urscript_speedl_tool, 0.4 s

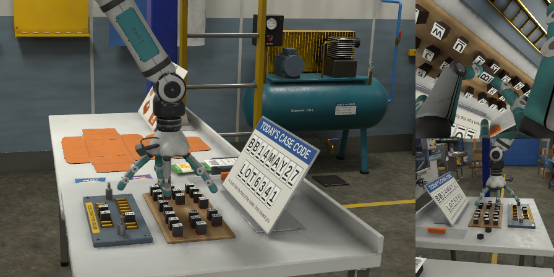R -84 498 1455, 0 100 0, 2 0 100, 86, tips 0 -18 147, 111 -36 130, 10 14 147, -69 95 129, -111 -36 130. Base. Camera 563, 1 25 97, 100 -2 0

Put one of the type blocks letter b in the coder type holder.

speedl(in_tool([0.130, 0.065, 0.000, -0.02, -0.01, -1.63]), a=5)
rq_move(140)
set_thumb([0.000, 0.000, 0.000])
set_index([0.000, 0.000, 0.000])
set_middle([0.000, 0.000, 0.000])
set_ring([0.000, 0.000, 0.000])
set_little([0.000, 0.000, 0.000])
set_base([0.000, 0.000, 0.000])
